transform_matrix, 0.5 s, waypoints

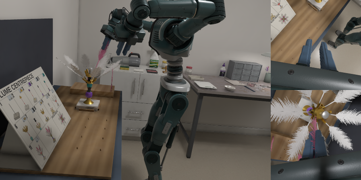R 430 88 362, 30 29 -91, 66 62 42, 1. L 325 490 408, 24 -51 -83, -90 -44 1, 18. Base. Camera 318 1445 548, -7 -95 -30, -99 4 11
right matrix: -0.689 0.661 0.298 0.430 0.725 0.624 0.292 0.088 0.008 0.417 -0.909 0.362; gripper: 0.001
left matrix: 0.369 -0.897 0.242 0.325 -0.740 -0.441 -0.507 0.490 0.562 0.008 -0.827 0.408; gripper: 0.018
base: 0.000 0.000 0.000

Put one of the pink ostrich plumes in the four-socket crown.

right matrix: -0.688 0.661 0.300 0.434 0.726 0.623 0.292 0.092 0.007 0.419 -0.908 0.350; gripper: 0.000
